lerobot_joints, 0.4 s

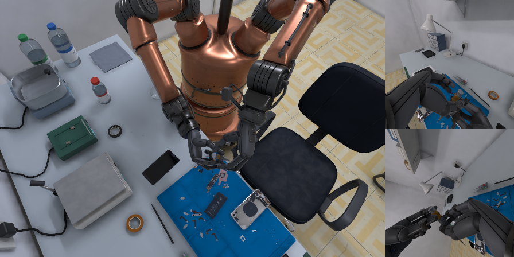R joints 10 53 20 93 135 43 -60, 663 18 247, 31 88 37, 90 -15 -41, 9, tips 12 27 104, 20 49 106, 5 49 105, -9 35 50. L joints -10 39 9 74 -43 27 83, 674 16 279, 25 -62 -74, -88 -47 9, 30, tips 13 -16 104, 20 -59 105, 5 -57 105, -9 -35 52. Torso joints 40. Camera 874 -42 793, -47 -3 -88, -13 99 3
{"right_j1.pos": 9.7, "right_j2.pos": 52.5, "right_j3.pos": 20.1, "right_j4.pos": 93.1, "right_j5.pos": 134.6, "right_j6.pos": 42.8, "right_j7.pos": -60.0, "right_grip.pos": 11, "right_thumb_x.pos": 12.1, "right_thumb_y.pos": 27.2, "right_thumb_z.pos": 104.0, "right_index_x.pos": 20.0, "right_index_y.pos": 48.7, "right_index_z.pos": 105.5, "right_middle_x.pos": 4.9, "right_middle_y.pos": 49.1, "right_middle_z.pos": 104.8, "right_ring_x.pos": -8.6, "right_ring_y.pos": 34.7, "right_ring_z.pos": 50.1, "left_j1.pos": -10.0, "left_j2.pos": 39.3, "left_j3.pos": 9.3, "left_j4.pos": 74.5, "left_j5.pos": -43.1, "left_j6.pos": 26.6, "left_j7.pos": 82.8, "left_grip.pos": 37, "left_thumb_x.pos": 12.9, "left_thumb_y.pos": -15.7, "left_thumb_z.pos": 104.4, "left_index_x.pos": 20.1, "left_index_y.pos": -59.1, "left_index_z.pos": 105.4, "left_middle_x.pos": 4.8, "left_middle_y.pos": -57.0, "left_middle_z.pos": 104.7, "left_ring_x.pos": -8.7, "left_ring_y.pos": -34.6, "left_ring_z.pos": 51.7, "t1.pos": 40.4}

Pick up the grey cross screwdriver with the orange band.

{"right_j1.pos": 9.5, "right_j2.pos": 52.6, "right_j3.pos": 19.7, "right_j4.pos": 93.0, "right_j5.pos": 134.7, "right_j6.pos": 43.5, "right_j7.pos": -61.1, "right_grip.pos": 0, "right_thumb_x.pos": 12.7, "right_thumb_y.pos": 31.7, "right_thumb_z.pos": 102.9, "right_index_x.pos": 19.8, "right_index_y.pos": 45.4, "right_index_z.pos": 104.0, "right_middle_x.pos": 4.8, "right_middle_y.pos": 47.4, "right_middle_z.pos": 104.0, "right_ring_x.pos": -8.6, "right_ring_y.pos": 34.7, "right_ring_z.pos": 50.0, "left_j1.pos": -11.4, "left_j2.pos": 39.4, "left_j3.pos": 8.1, "left_j4.pos": 74.0, "left_j5.pos": -44.2, "left_j6.pos": 27.7, "left_j7.pos": 83.1, "left_grip.pos": 33, "left_thumb_x.pos": 13.0, "left_thumb_y.pos": -18.6, "left_thumb_z.pos": 104.3, "left_index_x.pos": 20.0, "left_index_y.pos": -59.6, "left_index_z.pos": 105.2, "left_middle_x.pos": 4.8, "left_middle_y.pos": -58.3, "left_middle_z.pos": 104.7, "left_ring_x.pos": -8.7, "left_ring_y.pos": -34.0, "left_ring_z.pos": 54.6, "t1.pos": 40.4}
